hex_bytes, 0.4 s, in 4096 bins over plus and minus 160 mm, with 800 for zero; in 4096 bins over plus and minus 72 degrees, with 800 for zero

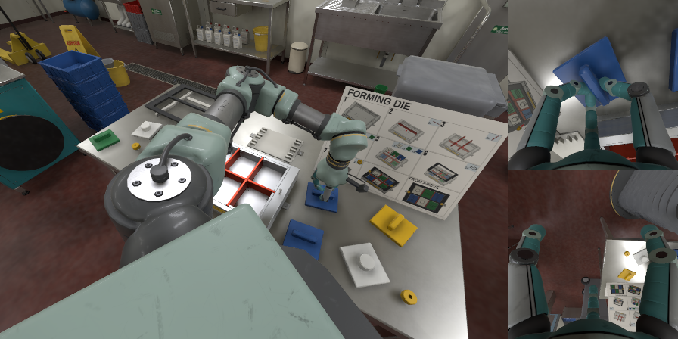R 455 255 -189, 0 100 0, -53 0 85, 142, tips 0 -82 147, 71 41 147, -71 41 147. L 224 563 376, 0 100 0, -28 0 -96, 10, tips 0 18 145, 6 -8 142, -6 -8 142. Base. Head 58 50. Camera 591, 0 76 64, 100 0 0

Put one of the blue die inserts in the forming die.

8008008008008008000008008008008008008008008008008008065B1800800800FFF8007DF7F882B8248267D4824827800800800800800
